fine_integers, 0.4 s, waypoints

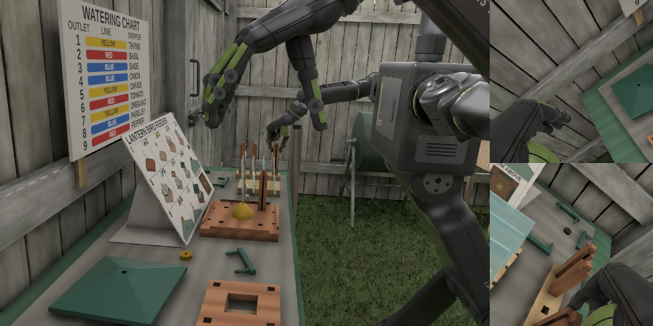R 362 -433 954, -1 1 -100, 100 -5 -1, 8, tips 15 29 124, 16 60 125, 7 45 62, -10 42 56, -22 42 51. L 388 543 1210, 0 0 -100, -100 0 0, 96, tips 15 12 123, 21 -106 124, 4 -106 125, -13 -107 122, -28 -104 102. Base. Camera 382 971 1271, 7 -96 -26, -100 -8 4
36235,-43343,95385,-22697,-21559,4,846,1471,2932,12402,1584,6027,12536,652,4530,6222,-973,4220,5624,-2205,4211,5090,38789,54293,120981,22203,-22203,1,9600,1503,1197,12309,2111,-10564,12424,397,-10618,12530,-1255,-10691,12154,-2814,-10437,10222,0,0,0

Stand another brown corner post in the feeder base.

36243,-43357,96707,-22709,-21545,16,0,1617,4661,11834,1844,4297,11926,649,4531,6211,-982,4236,5613,-2175,4214,5078,38779,54295,120984,22196,-22196,-6,9600,1500,1195,12310,2112,-10562,12425,397,-10616,12531,-1257,-10692,12153,-2815,-10436,10223,-3,-20,-1
